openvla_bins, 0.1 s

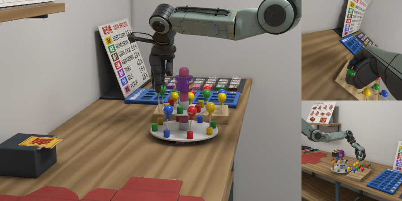R 25 -49 1664, 1 97 24, 3 -24 97, 19, tips 20 37 148, 31 75 150, 8 76 150, -13 50 71. Base. Camera 1324, -2 -97 -24

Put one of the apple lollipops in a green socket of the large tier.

128 127 128 128 128 128 10 128 127 128 128 128 128 128 128 128 128 128 127 128 128 128
